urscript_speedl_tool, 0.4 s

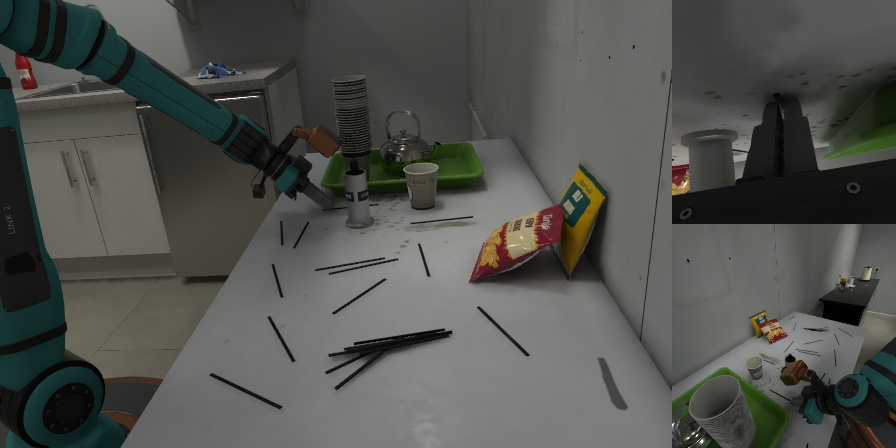R -64 415 1127, 71 71 -3, 4 0 100, 3. Camera 431, -4 38 92, 99 11 0

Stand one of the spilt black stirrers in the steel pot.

speedl(in_tool([-0.103, 0.007, -0.069, 0.00, 0.60, 0.17]), a=5)
rq_move(255)
